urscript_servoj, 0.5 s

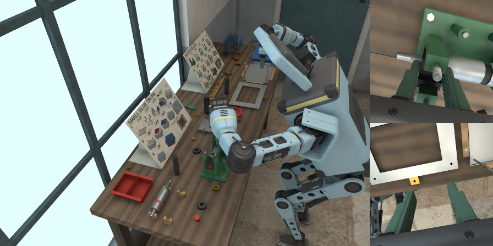R joints 146 80 -84 120 -71 112 42, 381 -400 204, 0 0 -100, 3 -100 0, 46. L joints 133 52 -91 116 99 -94 64, 464 235 103, 0 -1 -100, 0 100 -1, 32. Torso joints 315. Base. Camera 153 1275 1083, 33 -71 -62, -93 -37 -7
servoj([2.5501, 1.3950, -1.4631, 2.0908, -1.2400, 1.9591, 0.7367]) # right
rq_move(149) # right
servoj([2.3207, 0.9152, -1.5830, 2.0234, 1.7256, -1.6335, 1.1110]) # left
rq_move(181) # left
set_torso([0.315])
set_base([0.000, 0.000, 0.0000])

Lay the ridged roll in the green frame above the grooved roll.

rq_move(149) # left
set_base([0.000, 0.000, -0.0001])
